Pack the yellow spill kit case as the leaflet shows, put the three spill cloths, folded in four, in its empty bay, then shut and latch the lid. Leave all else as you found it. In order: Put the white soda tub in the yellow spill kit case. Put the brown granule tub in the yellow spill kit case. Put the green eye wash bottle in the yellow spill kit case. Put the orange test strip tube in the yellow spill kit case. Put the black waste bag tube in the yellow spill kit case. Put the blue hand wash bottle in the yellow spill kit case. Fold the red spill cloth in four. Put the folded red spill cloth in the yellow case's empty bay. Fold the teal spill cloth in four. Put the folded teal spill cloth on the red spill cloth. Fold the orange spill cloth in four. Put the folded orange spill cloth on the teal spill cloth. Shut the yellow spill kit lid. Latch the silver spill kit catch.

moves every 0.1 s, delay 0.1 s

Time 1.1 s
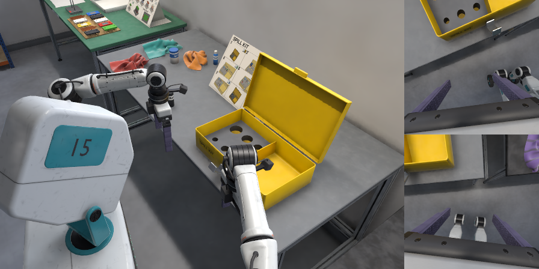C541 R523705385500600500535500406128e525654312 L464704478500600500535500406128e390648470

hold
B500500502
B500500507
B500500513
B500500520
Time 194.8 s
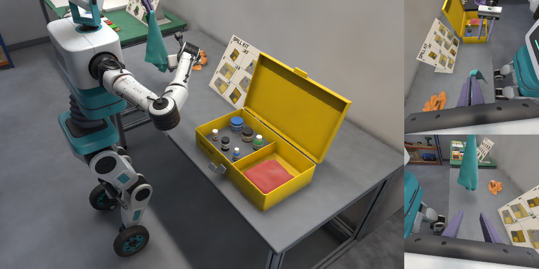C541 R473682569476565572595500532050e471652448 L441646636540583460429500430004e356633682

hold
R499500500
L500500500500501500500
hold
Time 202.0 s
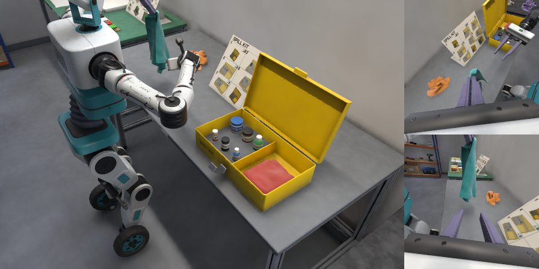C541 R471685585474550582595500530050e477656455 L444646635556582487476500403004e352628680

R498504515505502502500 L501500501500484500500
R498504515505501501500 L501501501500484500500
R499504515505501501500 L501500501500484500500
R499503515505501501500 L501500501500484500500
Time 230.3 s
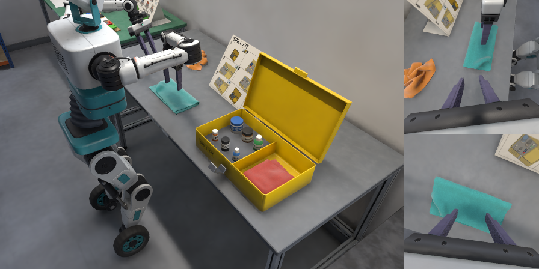C541 R463732612501600502567501426084e488649542 L432711660535590475442500419045e333654682

R500521506499509501500e495509510
R500525504
R500523502
R500520500
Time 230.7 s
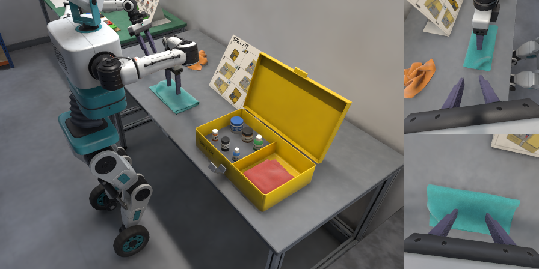C541 R463741615500600500556500417084e486653547 L432711660535590475442500419045e333654682

R500512501
R499507500
R500503500
hold
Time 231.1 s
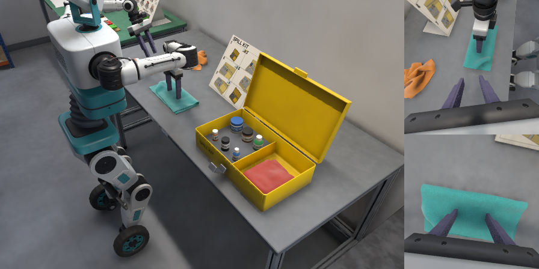C541 R463747615500600500556500417084e485657547 L432711660535590475442500419045e333654682

hold
R500501500500500500490
R500501500500500500490
R500501500500500500490
R500501500500500500490
hold
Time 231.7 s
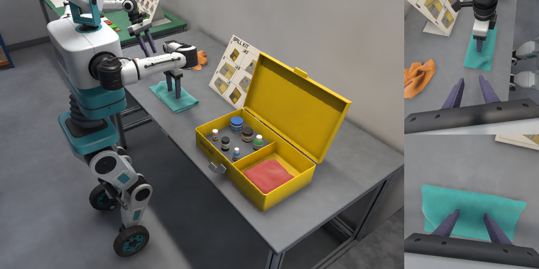C541 R463747615500600500556500417074e485657547 L431711660535590475442500419045e333654682

hold
R500501500500499500494
hold
hold
hold
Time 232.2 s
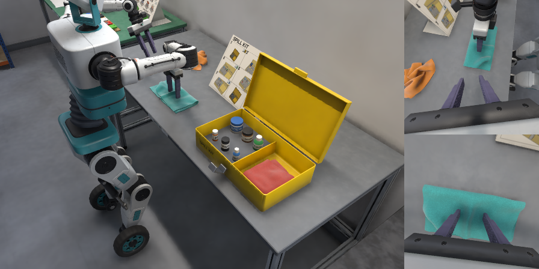C541 R463747616500600500556500417068e485657547 L431711660535590475442500419045e333654682

R500501500500500500492
hold
hold
hold
R500501499500500500493
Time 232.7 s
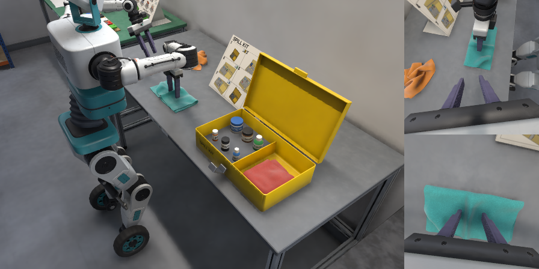C541 R463747616500600500556500417061e485657547 L431711660535590475442500419045e333654682

hold
hold
hold
R500501500499500500493
hold
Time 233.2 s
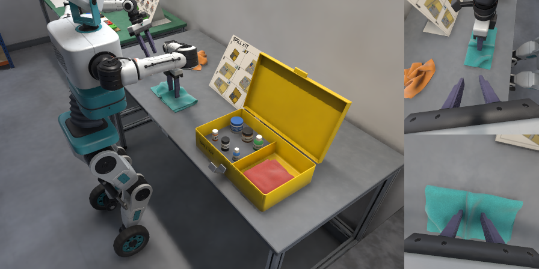C541 R462747616500600500556500417054e485657547 L432711660535590475442500419045e333654682

R500501500500500500500
hold
hold
R500501500500500500492
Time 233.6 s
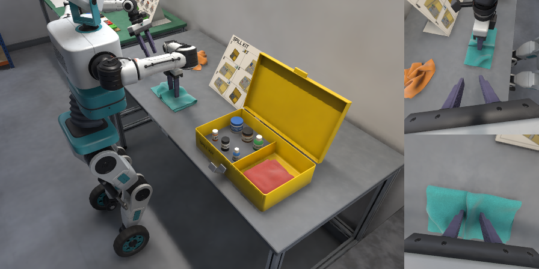C541 R462747616500600500556500417047e485657547 L432711660535590475442500419045e333654682

hold
hold
hold
R500501499500500500494
hold
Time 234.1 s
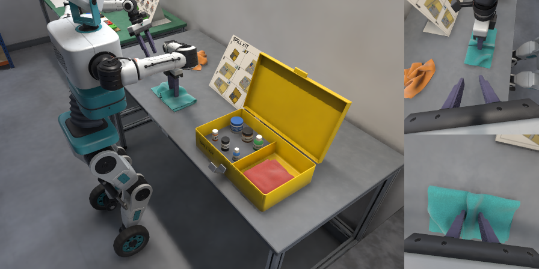C541 R462747616500600500556500417033e485657547 L431711660535590475442500419045e333654682

hold
R500501500500500500493
hold
R500501499500500500492
